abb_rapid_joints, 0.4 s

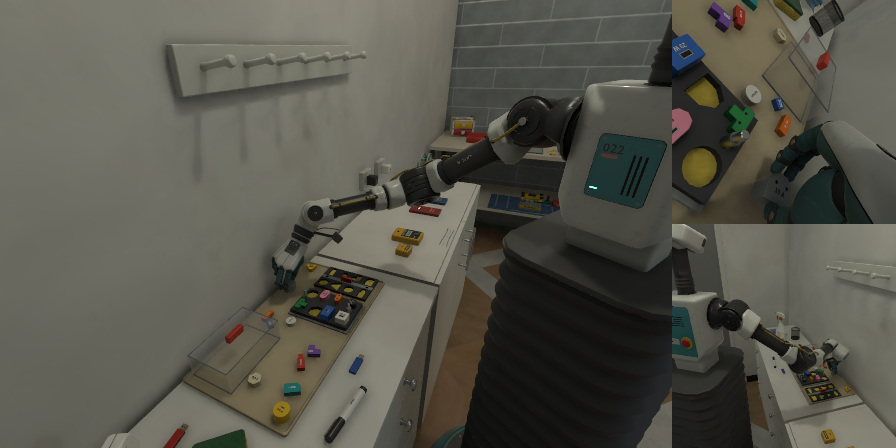R joints 9 51 65 75 -51 -65, 437 -592 873, 13 -23 -97, 86 51 0, 27, tips 14 25 124, 25 66 126, 7 68 125, -9 40 61, -21 40 56. Torso joints 456. Base. Camera 743 207 1487, -46 -77 -45, -85 53 -3
MoveAbsJ [9.3,51.0,65.5,74.9,-50.8,-64.9], vmax, fine, tool0;
g_MoveTo 27.1;
Set_thumb [14.0,24.9,124.5];
Set_index [24.8,66.3,126.4];
Set_middle [6.7,67.7,125.2];
Set_ring [-9.4,39.9,61.3];
Set_little [-20.6,39.8,55.6];
Set_torso [455.7];
Set_base [0.0,0.0,0.0];

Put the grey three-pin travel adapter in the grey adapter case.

MoveAbsJ [0.8,52.0,81.6,56.5,-46.4,-31.4], vmax, fine, tool0;
g_MoveTo 12.7;
Set_thumb [15.7,38.0,121.8];
Set_index [23.4,58.3,124.5];
Set_middle [6.5,64.1,124.0];
Set_ring [-10.4,41.0,57.0];
Set_little [-20.7,40.2,52.5];
Set_base [0.1,0.0,0.0];
